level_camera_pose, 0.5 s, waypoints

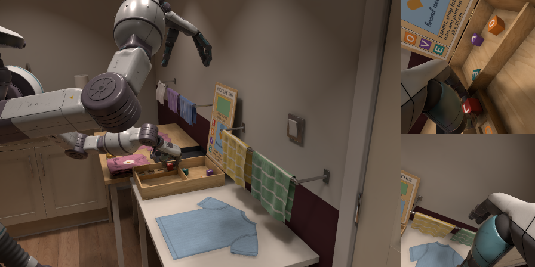R -54 127 1188, 0 100 0, 99 -1 13, 119, tips 21 -14 152, 30 130 154, 6 130 155. L -167 685 1591, -17 86 48, -94 0 -34, 12, tips 22 -36 153, 24 -81 155, 9 -56 79. Base. Camera 1543, 0 31 95, 100 1 0
R486532547500600500599499513119t500500500i500500500m500500500 L458671648483586548406500466012t500500500i500500500m500500500 B500500500

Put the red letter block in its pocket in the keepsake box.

R486532547500600500599500513119 L458671648483586548406500466000t502489497i501510498
